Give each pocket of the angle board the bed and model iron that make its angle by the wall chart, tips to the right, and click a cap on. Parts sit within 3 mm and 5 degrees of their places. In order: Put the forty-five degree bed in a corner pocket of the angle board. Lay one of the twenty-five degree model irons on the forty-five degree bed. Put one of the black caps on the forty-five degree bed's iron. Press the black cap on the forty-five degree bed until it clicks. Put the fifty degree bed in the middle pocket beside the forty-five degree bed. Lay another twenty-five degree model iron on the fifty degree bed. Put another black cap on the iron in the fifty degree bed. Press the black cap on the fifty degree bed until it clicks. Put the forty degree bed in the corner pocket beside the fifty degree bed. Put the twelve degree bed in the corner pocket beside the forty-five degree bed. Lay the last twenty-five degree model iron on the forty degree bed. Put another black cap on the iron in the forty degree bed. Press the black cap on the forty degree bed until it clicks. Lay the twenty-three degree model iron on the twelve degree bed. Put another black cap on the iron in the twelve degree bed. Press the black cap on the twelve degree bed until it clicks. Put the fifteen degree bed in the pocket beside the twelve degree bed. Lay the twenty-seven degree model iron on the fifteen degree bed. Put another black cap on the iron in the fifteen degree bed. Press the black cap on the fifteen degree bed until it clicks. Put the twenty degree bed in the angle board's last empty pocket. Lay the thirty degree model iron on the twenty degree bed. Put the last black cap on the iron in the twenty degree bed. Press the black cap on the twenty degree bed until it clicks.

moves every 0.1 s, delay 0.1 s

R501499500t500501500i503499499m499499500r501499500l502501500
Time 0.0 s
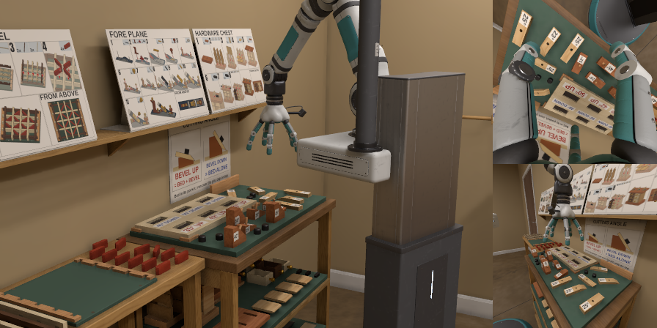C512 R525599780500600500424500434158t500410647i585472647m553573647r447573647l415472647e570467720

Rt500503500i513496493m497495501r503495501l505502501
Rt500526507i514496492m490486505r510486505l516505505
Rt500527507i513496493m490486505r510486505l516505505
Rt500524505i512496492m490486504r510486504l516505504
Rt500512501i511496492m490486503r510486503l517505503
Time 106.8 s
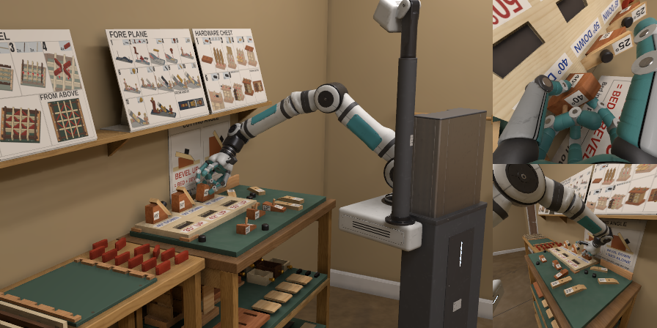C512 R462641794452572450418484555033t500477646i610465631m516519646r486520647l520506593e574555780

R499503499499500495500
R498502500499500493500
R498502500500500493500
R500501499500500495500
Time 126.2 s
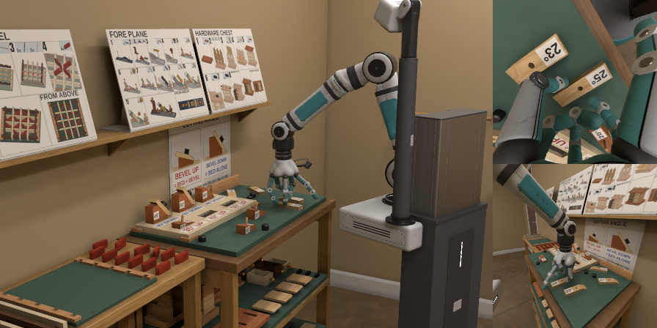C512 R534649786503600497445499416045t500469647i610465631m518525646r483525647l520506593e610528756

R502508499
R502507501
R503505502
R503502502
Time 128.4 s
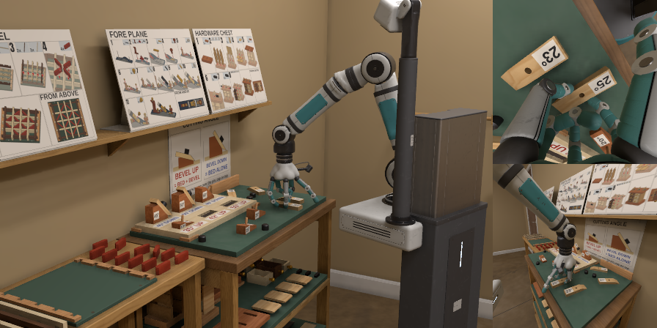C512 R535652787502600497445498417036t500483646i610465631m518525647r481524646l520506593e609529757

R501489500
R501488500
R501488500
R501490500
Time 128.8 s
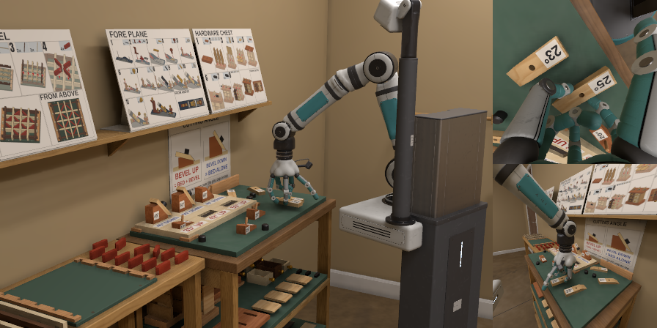C512 R534648787502600497445498417036t500483646i610465631m518524647r481524646l520506593e611528756

R501493500
hold
hold
hold
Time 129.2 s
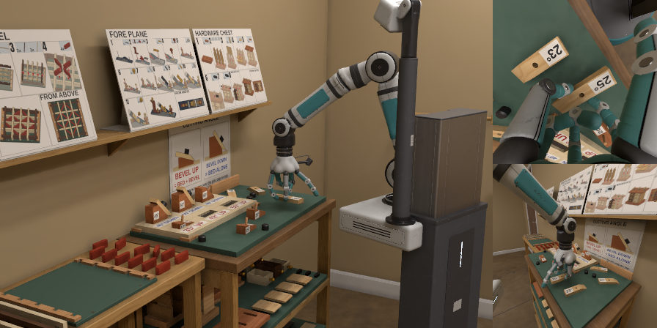C512 R534646787502600497445498417036t500483646i610465631m518524647r481524646l520506593e613528756

R496497502499503501500
R490495504498507502500
R483495507495513503500
R478494510492518505500
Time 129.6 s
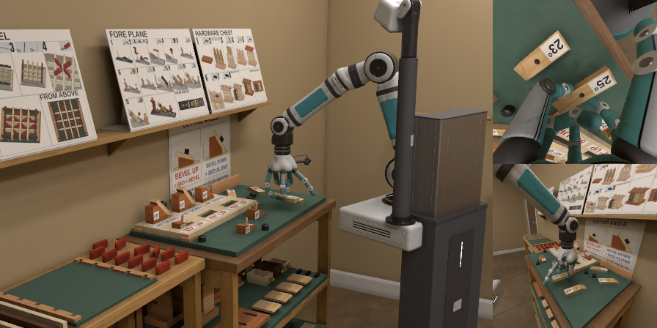C512 R531645788500600494439495421036t500483646i610465631m518524647r481524646l520506593e611528756

R471494512490522505500
R466494513488524505500
R463495513487525504500
R462496513486525504500
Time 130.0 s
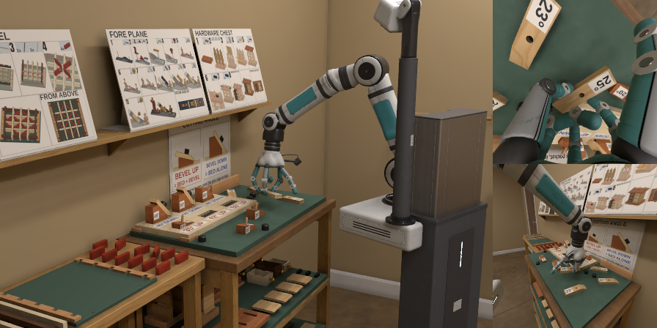C512 R517642792489598481418480447036t500483646i610465631m518524647r481524646l520506593e604531762

R462497513485525502500
R462499512484525501500
R462500512484524500500
R462500512484524499500
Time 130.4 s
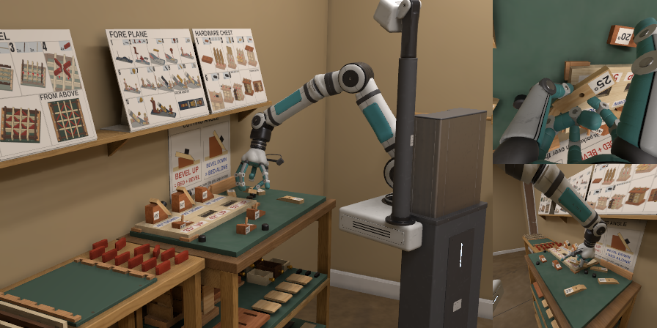C512 R500642797478591466405472486036t500483646i610465631m518524647r481524646l520506593e594538770

R462499512483523497500
R462497513483523496500
R463495513483521495500
R466493511484519495500
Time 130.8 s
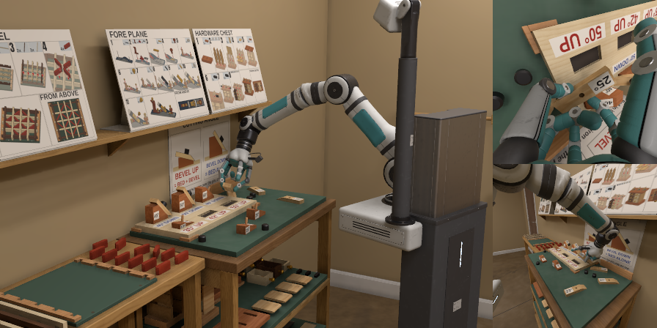C512 R483641802469583453405479525036t500483646i610465631m518524647r481524646l520506593e583548779

R472494509487515496500
R479495506490512497500
R486496504493508498500
R492497503495505499500
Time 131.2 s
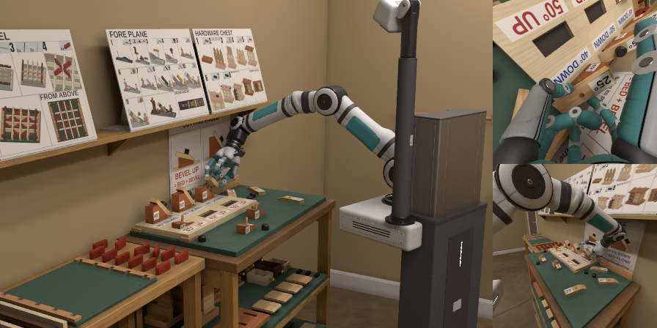C512 R471639805465576446412493547036t500483646i610465631m518524647r481524646l520506593e575559785

R495499502497503499500
R497499501
R500499500499501500500
R501499500
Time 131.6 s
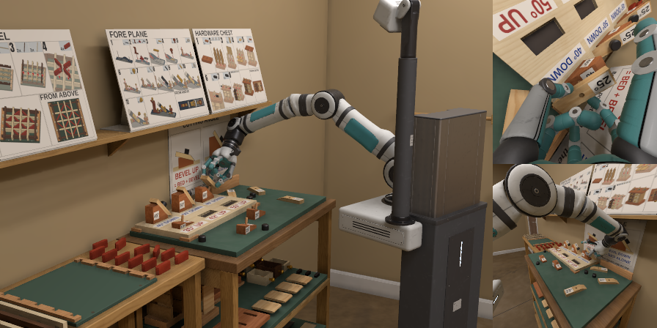C512 R468639806464575444414496550036t500483646i610465631m518524647r481524646l520506593e573562787

hold
hold
hold
R501499498501500501500
hold
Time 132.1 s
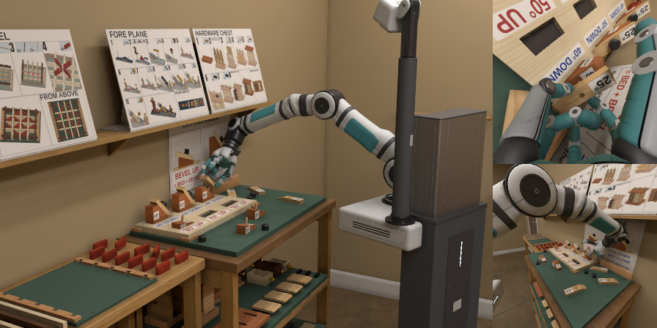C512 R468639806463574444414496551036t500483646i610465631m518524647r481524646l520506593e573562787

R501500497
R500502498
R500502497
R500502497
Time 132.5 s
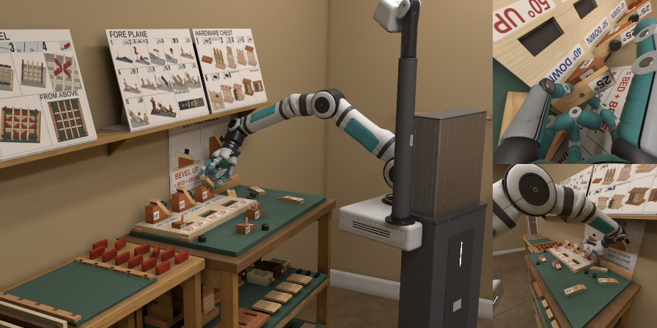C512 R468640805463575445414495551036t500483646i610465631m518524647r481524646l520506593e573561786

hold
hold
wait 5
R500501498
R499504496
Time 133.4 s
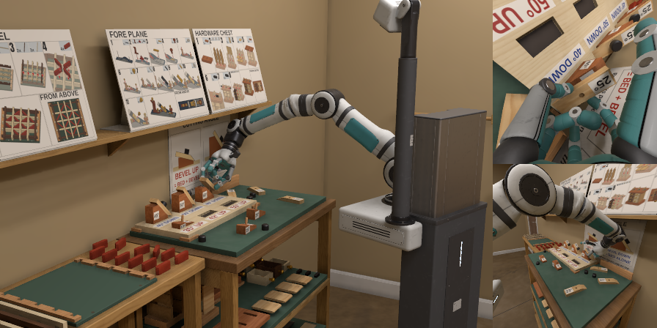C512 R468641804463575445414495551036t500483646i610465631m518524647r481524646l520506593e573562786

R499506494
R499505494
R499503496
R500502498
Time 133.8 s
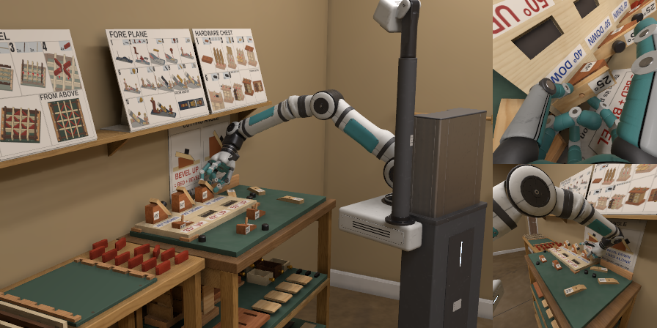C512 R467643802463575444414495551036t500483646i610465631m518524647r481524646l520506593e572562786

hold
hold
hold
Rt500489499m505507500r495507500
Rt500491498m504506499r496506499
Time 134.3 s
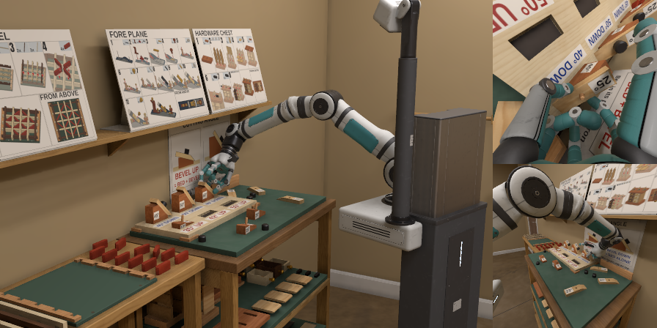C512 R466644802463575445414495551036t500483646i610465631m518524647r481524646l520506593e571562785

Rt500491497m504506498r496506498
Rt500492500m503504500r497504500
Rt500496502m501501500r500501501
Rt500499503m500500501
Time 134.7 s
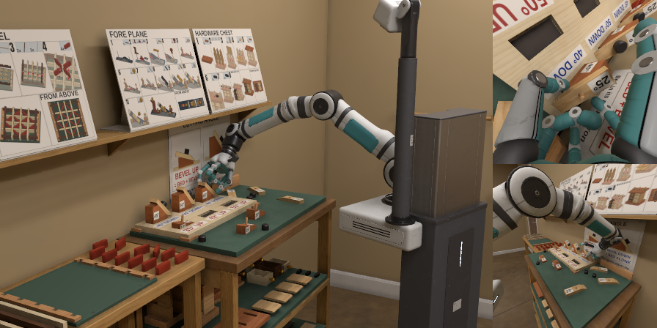C512 R466644802463575445414495551054t500471644i610465631m522530646r477530645l520506593e571562785

hold
Rr501499501
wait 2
R503494503
R506490507
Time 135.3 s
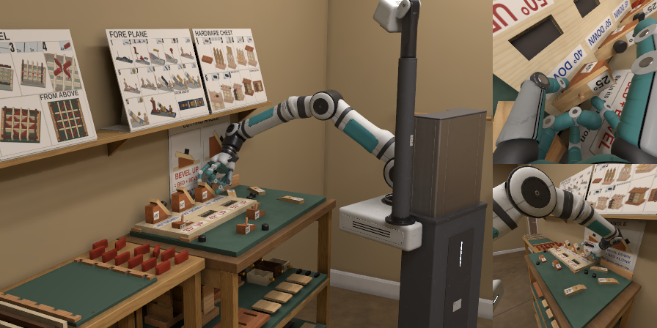C512 R466644802463575445414495551053t500471646i610465631m522530647r478530647l520506593e571562785

R512489508503502500500
R519492507506503500500
R528495504509504499500
R534499502512505497500
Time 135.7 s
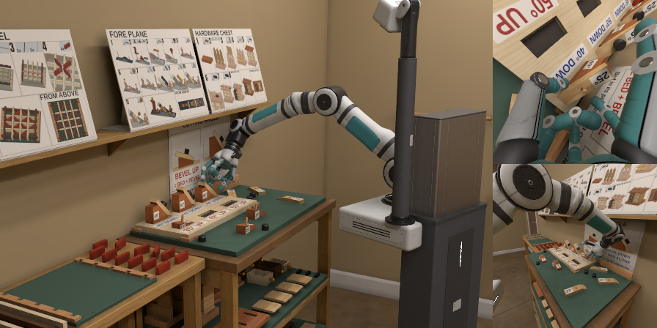C512 R471641805462577449415493553052t500471646i610465631m522530647r478530647l520506593e576557785

R535502500514505493500
R532504498514504489500
R529506497513503487500
R527506497513503486500
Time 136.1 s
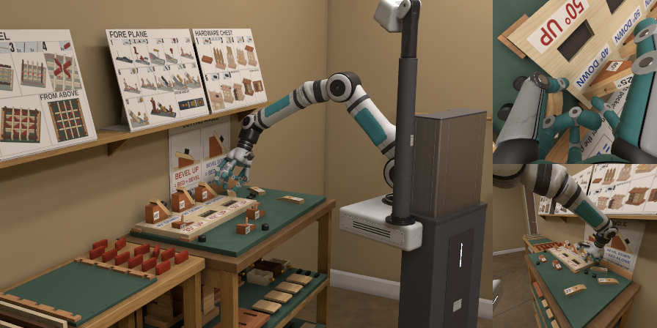C512 R485642806466588466418490557052t500471646i610465631m522530647r478530647l520506593e585545777

R526505498513503487500
R524504499512503488500
R521503501510502490500
R516503503509502492500
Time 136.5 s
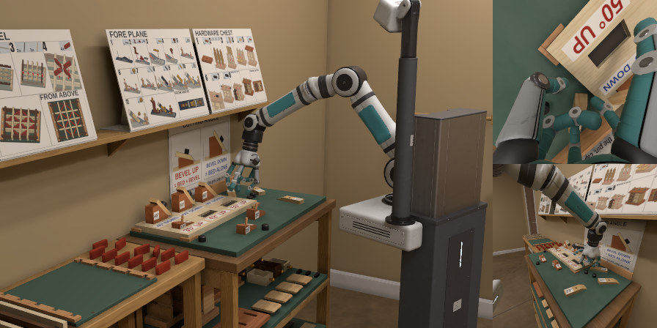C512 R496645806482597485419494559052t500471646i610465631m522530647r478530647l520506593e589541771

R511503503507502495500
R508503501504501497500
R505501500502500498500
hold
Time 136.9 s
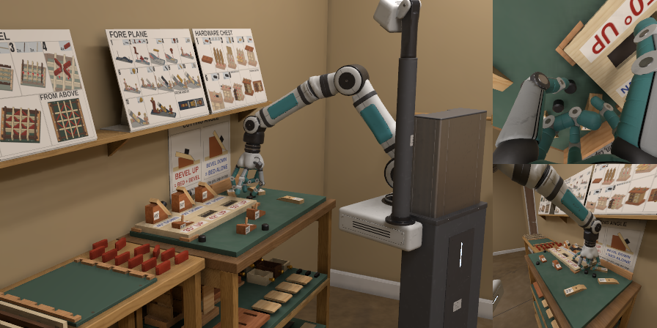C512 R501647807489599495420495560052t500471646i610465631m522530647r478530647l520506593e590539769

hold
Rm495493500r505493500
Rm496494501r504495501
Rm496494501r504495501
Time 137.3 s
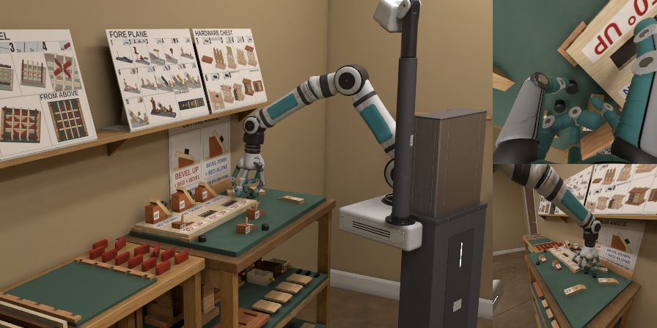C512 R501647807490599496420495560051t500471646i610465631m521529647r479529647l520506593e589539769

Rm496494501r504494501
Rm495494500r505494500
Rm495493499r505493499
Rm495493498r505493498
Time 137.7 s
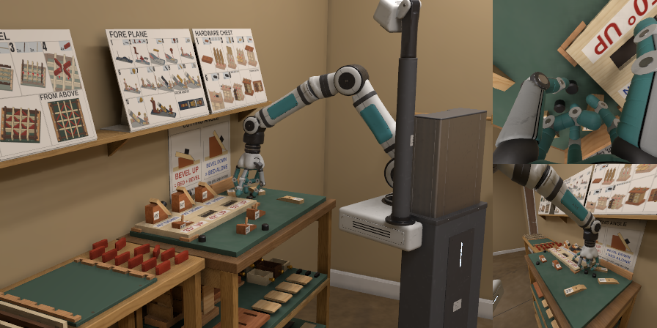C512 R501647807490599496420495560039t500471646i610465631m516522648r484522648l520506593e589539769

Rm496495499
hold
hold
R501505501499500499500r501499500
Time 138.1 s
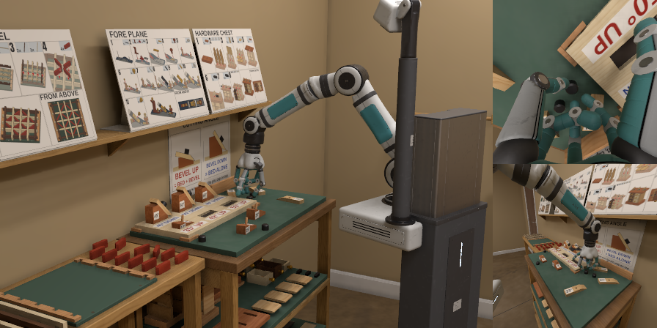C512 R501647807490599496420495560029t500471646i610465631m511515647r488516647l520506593e589539769

R502511501498500498500
R503512500
R504508499499500499500
R503503498
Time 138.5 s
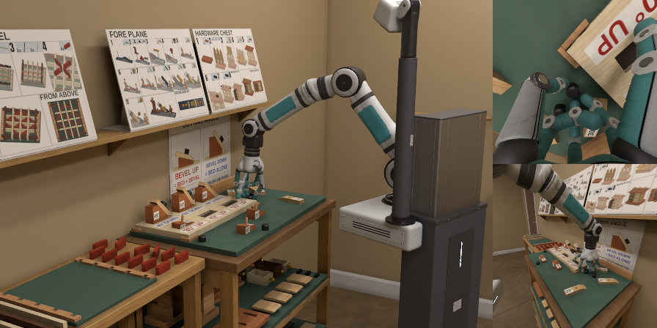C512 R502651807492600494420498560027t500471646i610465631m511515647r489515647l520506593e587541770

hold
hold
R501499500
Rt500508500
Rt500511501
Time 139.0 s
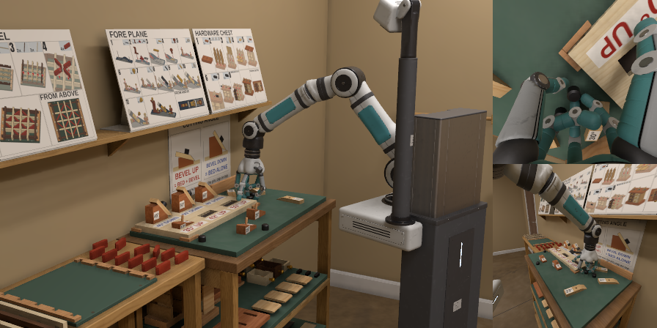C512 R502652807493600493420498560027t500471646i610465631m511515647r489515647l520506593e587541770

Rt500511500
hold
Rt500506499
Rt500508498
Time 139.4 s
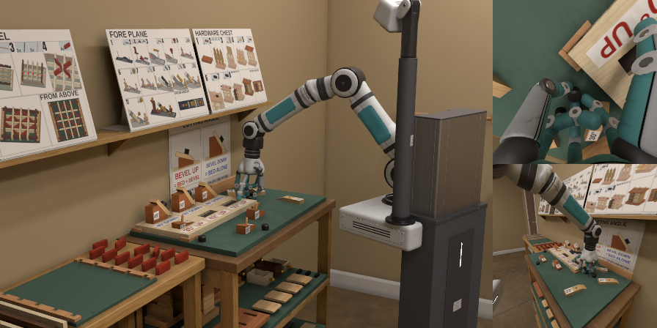C512 R502652807493600493420498560021t500481647i610465631m511515647r489515647l520506593e587541770

Rt500510497m500498499
Rt500510497m500497499r500497499
Rt500509496m500495498r500495498
Rt500508495m499493497r501493497
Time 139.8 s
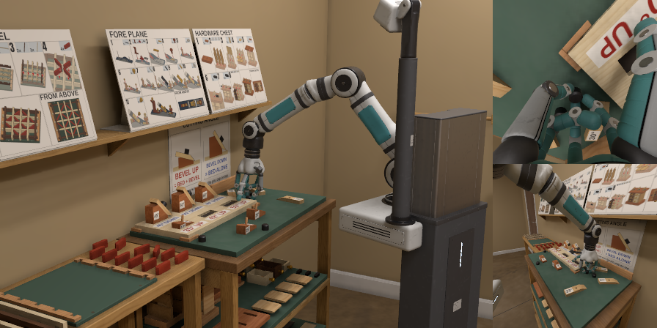C512 R502652807493600493420498560021t500485647i610465631m511517647r489517647l520506593e587541770

hold
hold
hold
R502496500
